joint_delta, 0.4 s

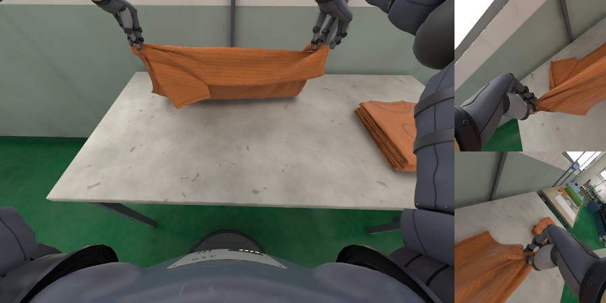R joints 116 18 -113 44 -100 99 -91, 698 -299 281, 1 0 -100, 32 -95 0, 17, tips 12 37 124, 21 50 126, 4 86 125, -13 63 122, -27 65 109. L joints -55 147 54 59 110 -58 20, 713 298 282, 0 0 -100, -100 2 0, 0, tips 16 -34 125, 22 -49 125, 5 -49 126, -12 -46 121, -27 -87 110. Torso joints 591. Base. Head 0 55. Camera 123 0 492, 57 0 -82, 0 -100 0

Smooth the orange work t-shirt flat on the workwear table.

R495531498570497494545485t504517494i499487495m500500500l500500500 L505474481562474535537500t504463482i496522489m500511493r500499500l499499500 E499500
